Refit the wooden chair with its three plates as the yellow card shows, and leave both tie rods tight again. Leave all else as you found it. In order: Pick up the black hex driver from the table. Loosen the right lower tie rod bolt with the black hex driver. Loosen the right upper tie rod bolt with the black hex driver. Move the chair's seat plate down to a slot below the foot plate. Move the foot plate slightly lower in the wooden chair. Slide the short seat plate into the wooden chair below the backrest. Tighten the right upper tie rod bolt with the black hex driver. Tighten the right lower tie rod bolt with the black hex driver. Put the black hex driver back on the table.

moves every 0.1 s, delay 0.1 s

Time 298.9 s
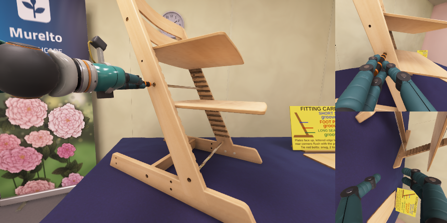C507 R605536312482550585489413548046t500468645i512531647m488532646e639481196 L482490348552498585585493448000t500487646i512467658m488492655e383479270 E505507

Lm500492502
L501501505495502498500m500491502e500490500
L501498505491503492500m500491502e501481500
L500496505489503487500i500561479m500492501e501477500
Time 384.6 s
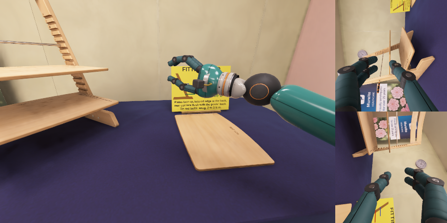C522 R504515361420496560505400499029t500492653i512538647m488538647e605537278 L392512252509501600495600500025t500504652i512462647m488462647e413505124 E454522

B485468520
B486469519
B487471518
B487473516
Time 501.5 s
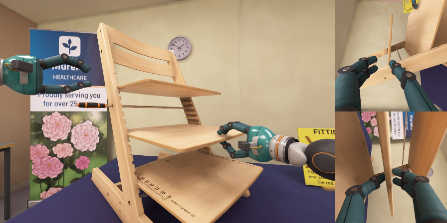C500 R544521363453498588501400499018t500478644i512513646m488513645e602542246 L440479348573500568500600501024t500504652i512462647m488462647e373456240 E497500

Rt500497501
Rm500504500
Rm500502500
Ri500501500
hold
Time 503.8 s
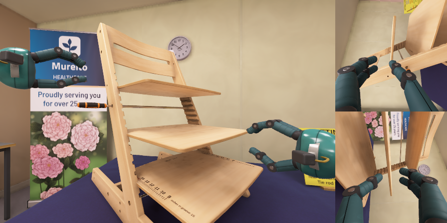C500 R557519339453498588501400499036t500473645i512526647m488526646e615542222 L437475345573500568500600501024t500504652i512462647m488462647e372454236 E497500

R506461487 L492487493
R504453492 L493490494
R502450495 L494492495
R502450496 L495491495
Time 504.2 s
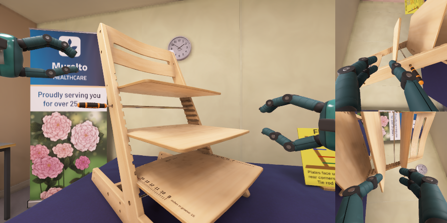C500 R560503332453498588501400499036t500473645i512526647m488526646e619538222 L433469341573500568500600501024t500504652i512462647m488462647e371452231 E497500

R502454497 L496492495
R501462497e506483519 L496493496
R501473498e504488514 L496495498
R500483499e503492509 L498497499
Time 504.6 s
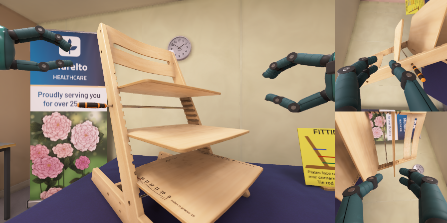C500 R561483331453498588501400499036t500473645i512526647m488526646e623530231 L431466339573500568500600501024t500504652i512462647m488462647e370451228 E497500

R500492499e501496504 L499499499
Re500499501
hold
hold
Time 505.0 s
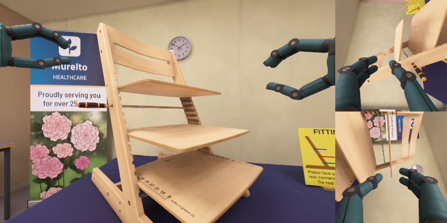C500 R561479330453498588501400499036t500473645i512526647m488526646e624527234 L431465339573500568500600501024t500504652i512462647m488462647e370451228 E497500

hold
B500502499
B500505496
B500509494
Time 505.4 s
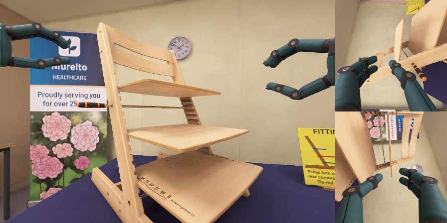C500 R561479330453498588502400499036t500473645i512526647m488526646e624528234 L431465339573500568500600501024t500504652i512462647m488462647e370451227 E497500

B500513492
B501517489
B501521486
B501524485
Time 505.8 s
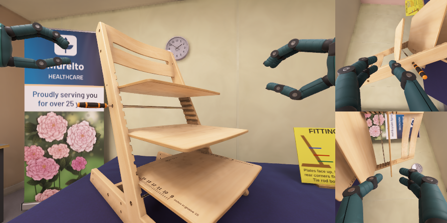C500 R561479330453498588502400499036t500473645i512526647m488526646e625528234 L431465339573500568500600501024t500504652i512462647m488462647e371451227 E497500

B501526483
B502528481
B502531479
R500500501 B502534478
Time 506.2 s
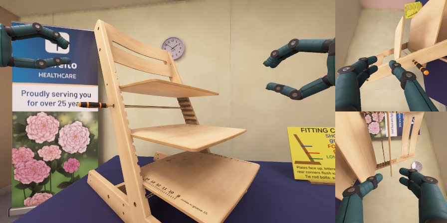C500 R561479330453498588502400499036t500473645i512526647m488526646e625528235 L431465339573500568500600501024t500504652i512462647m488462647e371451227 E497500

B501535477
L499500500 B501536477
B502537476
B502538475
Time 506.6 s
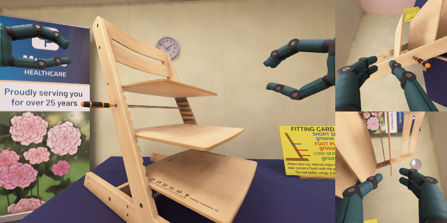C500 R561479331453498588502400499036t500473645i512526647m488526646e626527235 L431465339573500568500600501024t500504652i512462647m488462647e372451227 E497500

B502538475
B502538475
B502538475
B502537476
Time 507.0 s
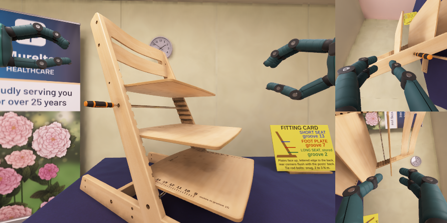C500 R561479331453498588501400499036t500473645i512526647m488526646e626527235 L431465339573500568500600501024t500504652i512462647m488462647e372451227 E497500

B502535477
B502533478
B502531480
B501529481
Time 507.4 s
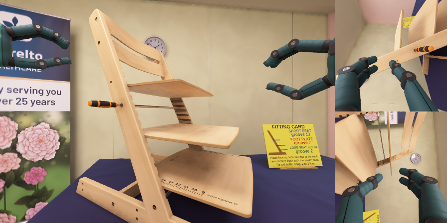C500 R561479331453498588501400499036t500473645i512526647m488526646e626527235 L431465339573500568500600501024t500504652i512462647m488462647e371451227 E497500

B501526483
B501523485
B501520487
B501517489
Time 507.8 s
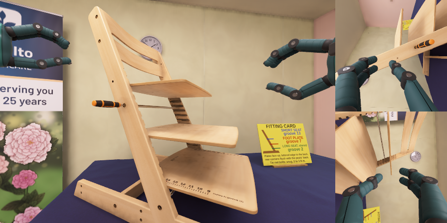C500 R561479331453498588501400499036t500473645i512526647m488526646e625527234 L431465339573500568500600501024t500504652i512462647m488462647e371451227 E497500

B500513491
B500510494
B500506496
hold
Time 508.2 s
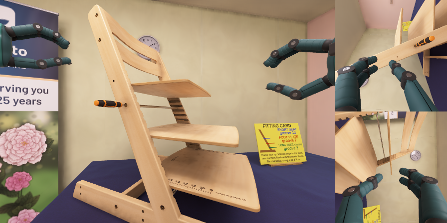C500 R561479331453498588501400499036t500473645i512526647m488526646e624528234 L431465339573500568500600501024t500504652i512462647m488462647e370451228 E497500

hold
hold
hold
hold
